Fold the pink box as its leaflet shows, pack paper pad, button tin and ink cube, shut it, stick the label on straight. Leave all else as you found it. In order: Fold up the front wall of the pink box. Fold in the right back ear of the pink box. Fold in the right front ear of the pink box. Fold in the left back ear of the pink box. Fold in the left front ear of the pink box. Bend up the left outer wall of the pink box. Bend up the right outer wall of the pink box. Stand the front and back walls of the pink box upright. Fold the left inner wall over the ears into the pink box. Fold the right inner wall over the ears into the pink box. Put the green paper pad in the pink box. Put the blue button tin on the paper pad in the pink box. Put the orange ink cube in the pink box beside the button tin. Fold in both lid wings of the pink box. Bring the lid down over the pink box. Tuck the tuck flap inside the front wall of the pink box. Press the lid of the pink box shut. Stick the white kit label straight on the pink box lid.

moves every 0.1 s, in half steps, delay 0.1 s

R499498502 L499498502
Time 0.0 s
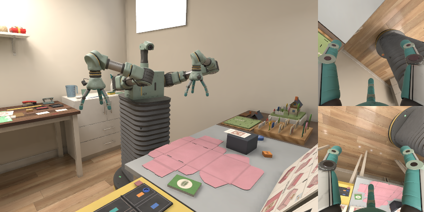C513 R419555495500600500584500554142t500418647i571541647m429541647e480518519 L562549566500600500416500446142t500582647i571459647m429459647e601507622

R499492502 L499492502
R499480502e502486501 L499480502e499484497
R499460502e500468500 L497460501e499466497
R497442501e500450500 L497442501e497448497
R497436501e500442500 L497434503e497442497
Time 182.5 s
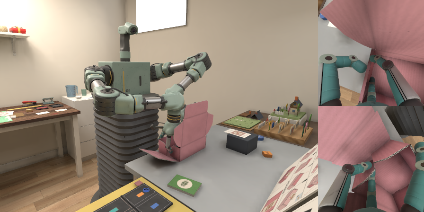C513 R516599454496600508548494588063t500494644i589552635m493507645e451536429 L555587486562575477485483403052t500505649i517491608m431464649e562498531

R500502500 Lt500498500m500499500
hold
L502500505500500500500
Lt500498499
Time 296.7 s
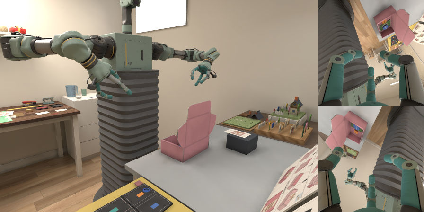C513 R457527448550571550429500571090t500422646i537522647m468521646e362486442 L560527550450571450571500430048t500532647i527484646m472484646e566486646

R602536449t500523500i490494500m509493501 L552536399500502500500
R616540441t500520499i490494500m510494500 L559540385t500496500i496502500m504502500
R618540440t500513500i491495500m505497500 L560542383i499501500m501501500
R617538443t500511500i496497500m503498500 L556540386t500494498i494504498m506504498
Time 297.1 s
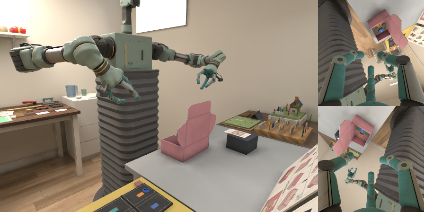C513 R472533440550570551429500570058t500448647i527515647m476514647e375496436 L568533535450571450570500429038t500526647i523486646m476486646e573496633

R614538446t500512500i496498500 L555538390500502500500t500499500i499501500m502501500
R614538446498500499500t500512500 L555538390t500497499i496502499m503502499
R615538445t500512500 L556538386t500502501i501499501m499500501
R616542445t500512500 L555542386
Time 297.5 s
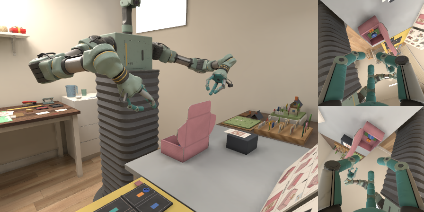C513 R491539431550570551429500570043t500463647i522513647m478513647e395505431 L577539517449570451570501428031t500523646i520488646m479488646e578505613

R614550459t500502499i497498499m503498499 L539552387501500498500
R610560481t500509497i487492494m513492494 L518562392t500501500
R597574514t500503500i499500500m501499500 L486576406
R579580540t500508498i494496497m507496497 L461578423
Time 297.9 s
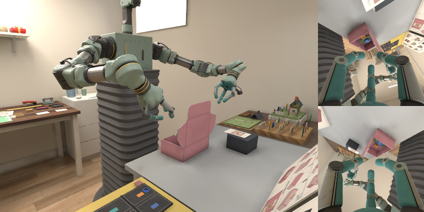C513 R509548424550570551428500570026t500472645i515509644m485509644e416510430 L584548499448571451569501428033t500525647i521488646m478488646e579511592

R551562543t500499502i507504503m493504503 L458560450
Rt500501501
hold
hold
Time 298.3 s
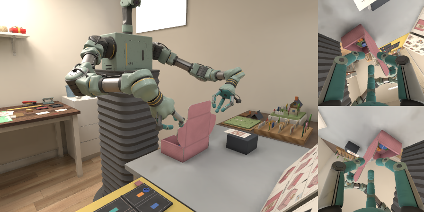C513 R517557429550570551429500570031t500475647i520511646m480511646e425517433 L578557491449571451569501428034t500525647i521487646m478488646e576517583

Rm499501500 L497500501
R499498502
hold
hold
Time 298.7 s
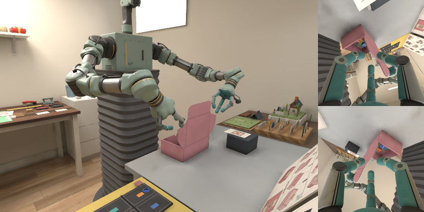C513 R517557429550571550429500570033t500475647i521512647m478512647e425517433 L578558491449571451569500428034t500525647i521487646m478488646e575517583

R505508510500498500500 L491506495500502500500
R513518517500496500500 L483516488
R519526524 L477526479500504500500
R523530525500496500500 L476530477
R523532525500496500500 L476532477500504500500
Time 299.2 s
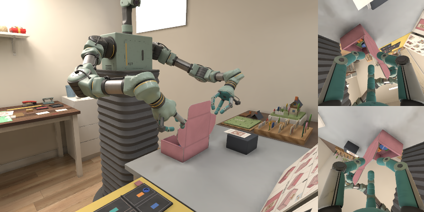C513 R519560431549570551428500569033t500475647i521512647m478513647e427518434 L577560489448571452569500427034t500525647i521487646m478488646e574519581

R523530525500494500500 L476530479
R515520518 L482520485
L488510492498502499500
hold
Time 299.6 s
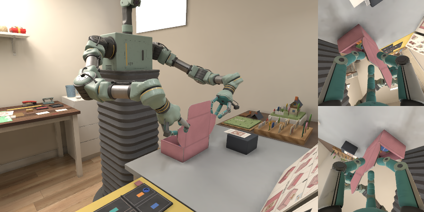C513 R523565434548570553426500567033t500475647i521512647m478513647e432521436 L573565485447571453567501426034t500525647i521487646m478488646e572521577

hold
hold
hold
R499498502t500505500i496497500m505497500 Lt500495500i496502500m504502500
hold
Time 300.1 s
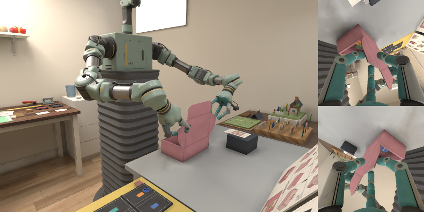C513 R523565435547570553426500567032t500476647i521512647m479512647e432521437 L573566485447571453567500426032t500524647i521488647m479488646e572522577

Rt500505500i495497500 Lt500495500i496503500m504502500
Rt500505500i495497500m505497500 Lt500495500i496503500m504502500
Rt500505500i495497500m505497500 Lt500495500i496503500m504502500
Rt500505500i495497500m505497500 Lt500495500i495503500m504502500
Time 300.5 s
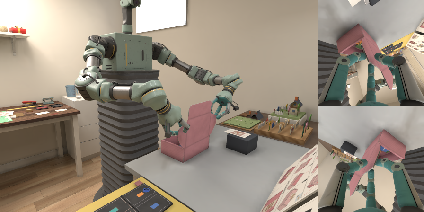C513 R523565435548570553426500567020t500482647i516509647m484509647e432521437 L573566485447571453567500426022t500518647i517490647m483490647e572522577

Rt500505500i494497499m505497499 Lt500495500i495503500m504502500
Rt500505500i494497499m505497499 Lt500495500i495503500m504502500
Rt500505500i495497500m505497500 Lt500495500i495503500m504502500
Rt500505500i496497500 Lt500495500i495503499m504503500
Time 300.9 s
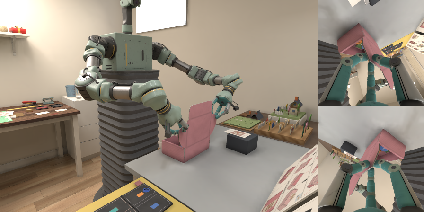C513 R523565435548570553426500567006t500489647i510506647m491506647e432521437 L573566485447571453567500426009t500511647i511493647m488493647e572522577

Rt500500499i495497500m499500500 Lt500500499i494504499m505503500
Rt500501499i496497499m501499499 Lt500501499i494504499m505503500
Rt500505497i495496496m506496496 Li494504499m500500499
Rt500509497i491494494m510494495 Lt500495498i497503497m503502497
